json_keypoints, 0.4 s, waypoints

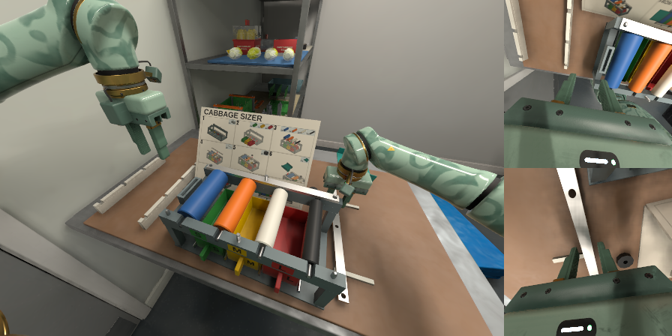R 609 -118 38, 1 0 -100, -2 100 0, 35. L 420 326 260, -1 0 -100, -4 -100 0, 44. Base. Head 18 39. Camera 193 27 460, 74 24 -63, 31 -95 0
{"right": {"points": [607.7, -118.3, 157.7, 609.3, -146.2, 37.7, 608.2, -90.8, 37.7]}, "left": {"points": [421.2, 326.7, 379.8, 419.1, 294.4, 259.9, 421.8, 358.3, 259.7]}, "base": [0.0, 0.0, 0.000], "head": [0.315, 0.679]}

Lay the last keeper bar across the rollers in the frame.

{"right": {"points": [607.4, -117.8, 154.0, 608.8, -128.2, 34.0, 608.4, -107.8, 33.9]}, "left": {"points": [421.0, 326.7, 379.9, 419.0, 294.4, 260.0, 421.7, 358.4, 259.8]}}
